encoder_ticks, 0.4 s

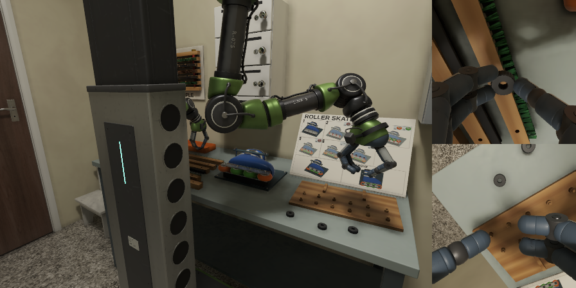R joints 52 -16 121 -35 -83 -121, 219 -502 166, 0 -1 -100, 40 92 0, 24, tips 0 -21 129, 12 20 131, -12 20 131. L joints 15 -7 97 28 -61 133, 469 282 78, 0 0 -100, 91 -40 0, 16, tips 0 18 145, 12 -14 146, -12 -16 147. Torso joints 710. Base. Camera -499 -523 426, 79 56 -26, 58 -82 -3
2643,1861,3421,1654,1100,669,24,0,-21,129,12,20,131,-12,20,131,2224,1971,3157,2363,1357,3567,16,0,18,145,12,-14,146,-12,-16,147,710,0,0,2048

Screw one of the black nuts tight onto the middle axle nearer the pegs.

2641,1862,3421,1653,1099,670,24,0,-21,130,12,20,131,-12,21,131,2228,1822,3265,2374,1386,3542,1,0,11,143,12,-10,145,-12,-10,145,710,0,0,2048
